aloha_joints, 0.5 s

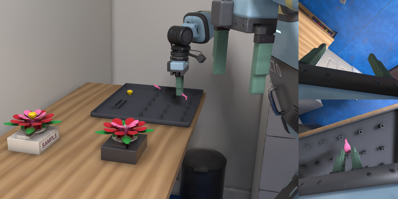R joints 78 92 -71 130 82 -77 57, 318 -416 76, -3 2 -100, 32 95 1, 16. L joints 131 76 -72 129 -64 113 -107, 320 345 331, 1 0 -100, -25 97 0, 110. Torso joints 431. Base. Camera 475 902 470, -3 -95 -31, -100 3 2
[2.283, 1.335, -1.253, 2.260, -1.114, 1.975, -1.860, 1.00, 1.362, 1.601, -1.244, 2.264, 1.425, -1.345, 1.002, 0.14, 0.431, 0.000, 0.000, 0.000]

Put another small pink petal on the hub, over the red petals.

[2.283, 1.335, -1.254, 2.260, -1.114, 1.975, -1.861, 1.00, 1.556, 1.234, -1.239, 2.245, 1.437, -1.583, 1.778, 0.12, 0.431, 0.000, 0.000, 0.000]
